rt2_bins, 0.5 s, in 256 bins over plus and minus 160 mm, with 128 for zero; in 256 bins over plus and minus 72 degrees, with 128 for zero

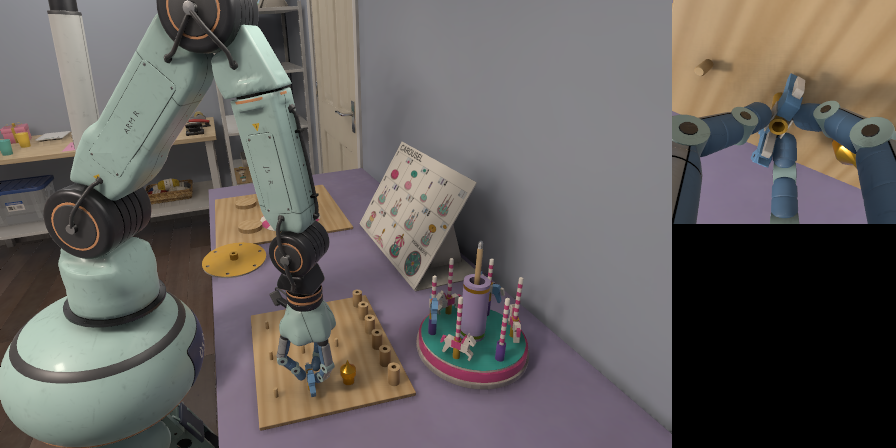R 286 -148 53, 0 0 -100, 100 -6 0, 17, tips 0 -19 147, 14 8 147, -12 8 147. Base. Camera 198 -738 616, 22 88 -42, 96 -27 -5

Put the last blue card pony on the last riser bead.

0 141 124 163 128 128 137 230 128 128 128 128 128 128 128 128 128 128 128 128
